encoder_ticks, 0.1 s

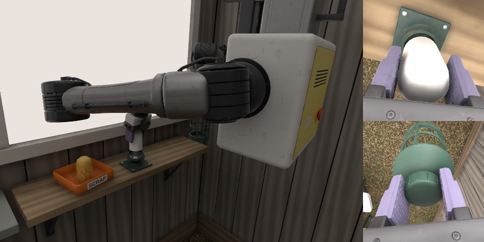R joints 98 24 -83 140 103 -91 -79, 273 -55 290, 0 0 -100, 26 -96 0, 39. L joints 80 27 -94 107 65 -82 86, 505 58 128, 24 -1 -97, 5 -100 2, 52. Torso joints 336. Base. Camera -176 628 464, 59 -75 -29, -77 -63 6
3168,2326,1109,3640,3224,1013,1147,39,2964,2351,974,3265,2791,1116,3028,52,336,0,0,2048

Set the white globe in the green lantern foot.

3168,2326,1110,3640,3225,1013,1146,29,2951,2350,969,3259,2776,1125,3028,46,336,0,0,2048
